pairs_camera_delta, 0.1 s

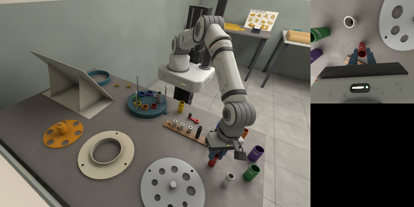R 233 204 582, -5 77 63, -99 2 -10, 25. Base. Camera 578, 5 -77 -63

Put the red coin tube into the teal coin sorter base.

position x=+0 y=-9 z=-6 rotation rx=+0.0 ry=-0.2 rz=-0.2 grip=-25 | base forward=+0 left=+0 turn_left=+0.0
